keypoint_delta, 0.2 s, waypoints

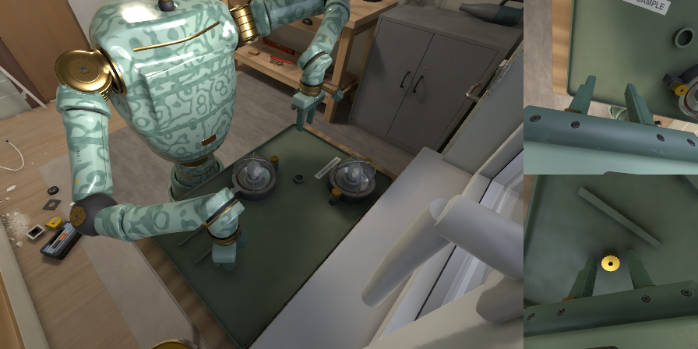R -79 627 277, 0 100 0, 0 0 100, 44. L 145 532 696, 0 100 0, -68 0 -73, 45. Base. Camera 649, 0 75 66, 100 0 0

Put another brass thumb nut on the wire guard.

R500500500501501526501501474 L500500500 B500500500
